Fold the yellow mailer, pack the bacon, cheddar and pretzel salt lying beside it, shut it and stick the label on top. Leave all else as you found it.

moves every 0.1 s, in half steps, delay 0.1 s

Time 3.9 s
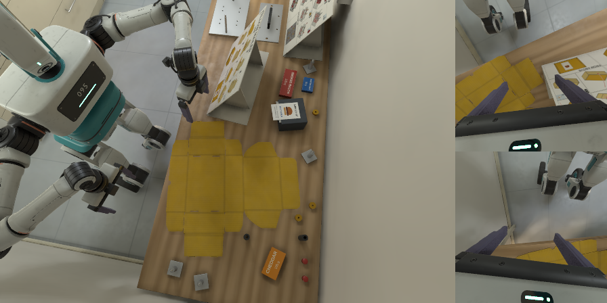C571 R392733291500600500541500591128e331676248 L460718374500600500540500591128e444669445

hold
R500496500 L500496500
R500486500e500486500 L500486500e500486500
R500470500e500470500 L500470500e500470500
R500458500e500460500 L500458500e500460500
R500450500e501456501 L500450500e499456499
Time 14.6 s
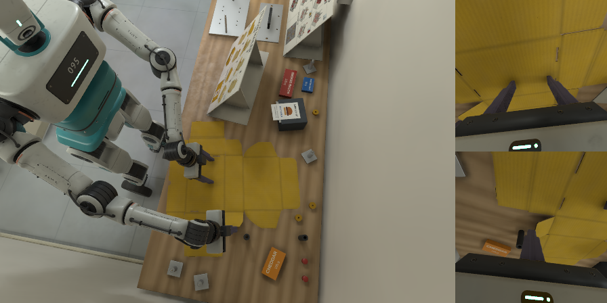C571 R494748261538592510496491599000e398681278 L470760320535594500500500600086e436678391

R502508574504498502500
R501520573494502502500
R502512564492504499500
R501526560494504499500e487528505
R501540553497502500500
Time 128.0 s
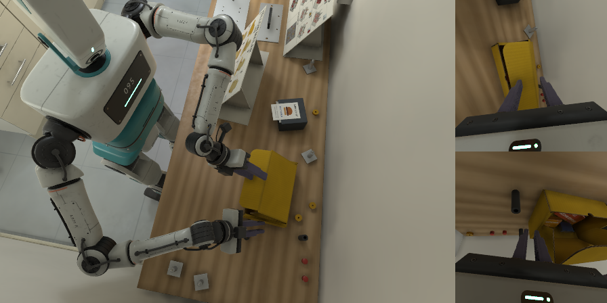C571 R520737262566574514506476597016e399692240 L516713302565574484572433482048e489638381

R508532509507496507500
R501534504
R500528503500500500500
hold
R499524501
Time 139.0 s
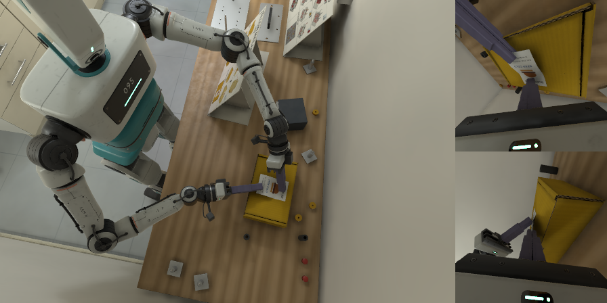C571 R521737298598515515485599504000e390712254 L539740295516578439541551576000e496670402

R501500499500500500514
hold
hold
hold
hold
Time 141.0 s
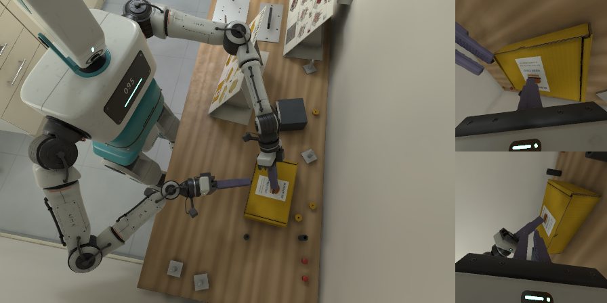C571 R508722300597521515478597506014e386699241 L531739298517578440540550576000e498667407

L497520500
R500500500
L499508499
L497494500e501488501
L490484501e504482502
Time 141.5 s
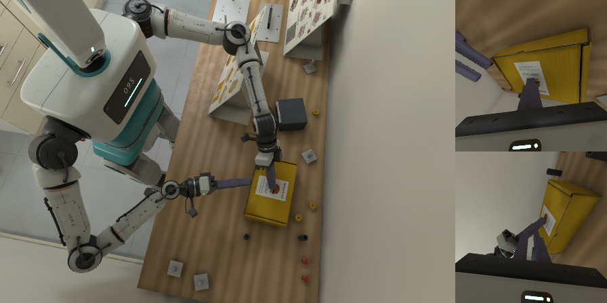C571 R508722300597521515478597506014e386699241 L530740298517578440540551576000e497669408

L471480507e505480514
L461490513
L464506511
L476520506
L487524503
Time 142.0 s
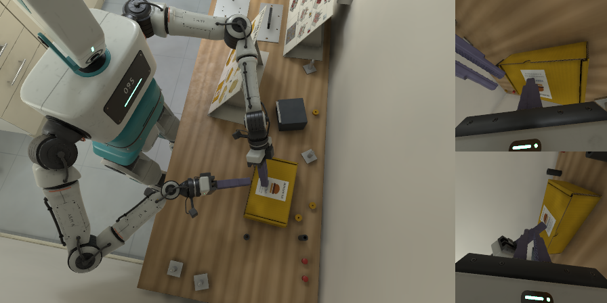C571 R508722300597521515478597506014e386699241 L523738300516578440540550576000e498665412

L496520501
hold
L500512500
hold
hold
R501500499500500500536 L499492501503500500540
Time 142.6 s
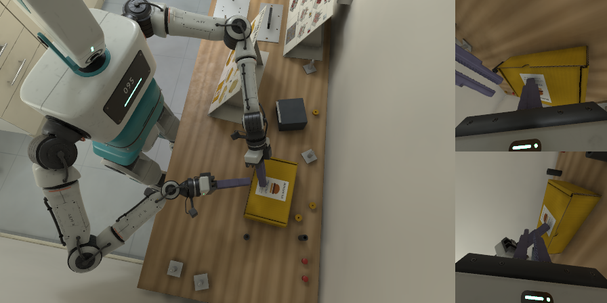C571 R508722300597521515478597506014e386699241 L522740300517578439540551576000e498667412

L500468506504500499540
L505442530506496492540e507454523
L509430559514490485540
L514426576518488481538
L515426580521488479500
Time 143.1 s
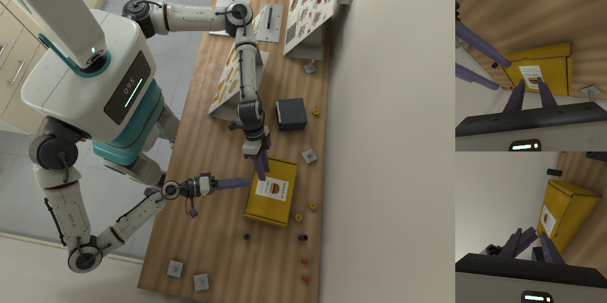C571 R508722300597521515478597506050e386699241 L523727309526581447540541582045e499658417

L514426582521488479500
L512430577520488480500e492440534
L508456549512492487500e493456517
Le497482503
hold
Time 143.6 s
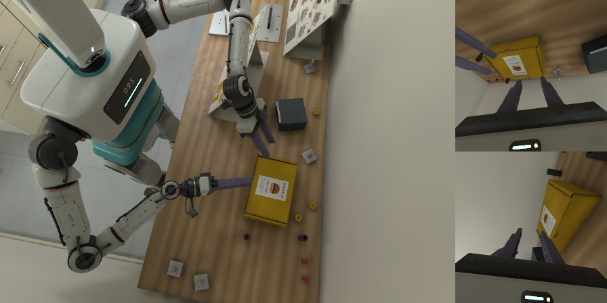C571 R508722299597521515478597506050e386699241 L526711327543581461538523590051e498643427

hold
hold
hold
R501474507
R503448516
R505438517
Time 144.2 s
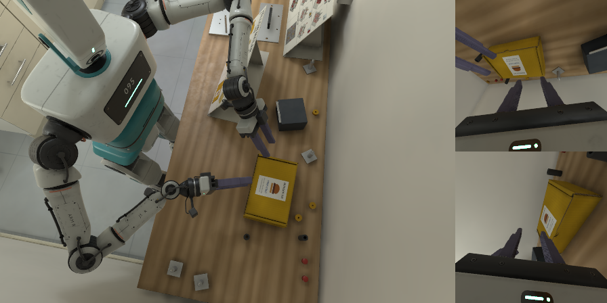C571 R508720300597521515478597506050e386698241 L526712326543582462538522590051e498643426

R505444514e529470488
R502466509e519478491
Re503494497
R500500500
hold
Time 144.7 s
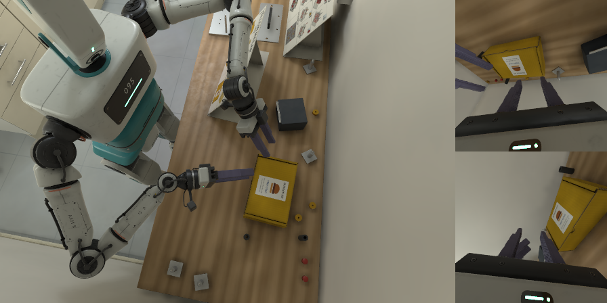C571 R509708303597521515478597506050e392693239 L526712326543582462538522590051e498643426

hold
hold
hold
hold
hold
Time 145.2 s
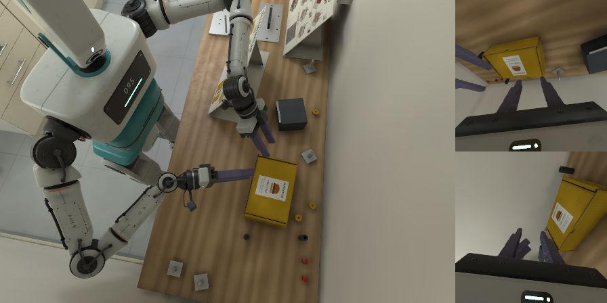C571 R509708303597521515478597506050e392693239 L526712326543582462538522590051e498643426

hold
hold
hold
hold
hold
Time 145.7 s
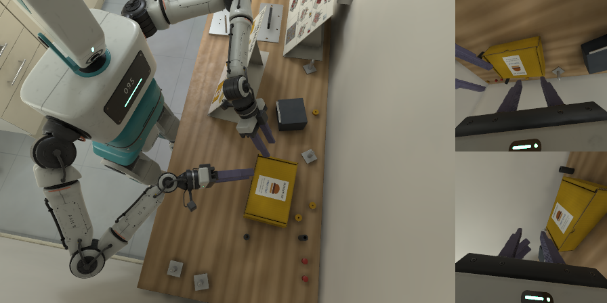C571 R509708303597521515478597506050e392693239 L526712326543582462538522590051e498643426

done
